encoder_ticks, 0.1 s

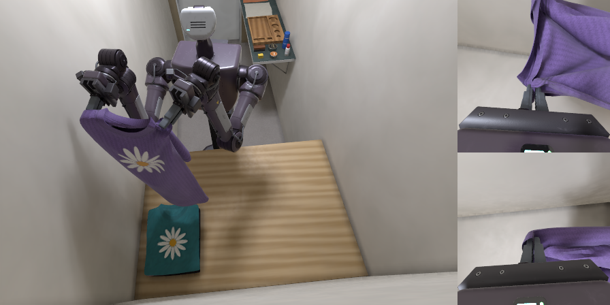R joints 67 0 -1 121 3 -107 88, 533 -221 1572, 99 2 -14, -14 0 -99, 2. L joints 69 -14 -22 113 26 -99 -97, 531 -2 1571, 91 -39 -14, -16 0 -99, 5. Torso joints 842. Base. Camera 875 243 2075, -49 -10 -87, -15 99 -3
2814,2053,2033,3427,2086,836,3048,2,2828,1888,1795,3331,2347,919,944,5,842,0,0,2048

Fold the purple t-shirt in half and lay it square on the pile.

2814,2053,2033,3427,2087,836,3049,0,2828,1888,1796,3331,2347,920,943,4,842,0,0,2048
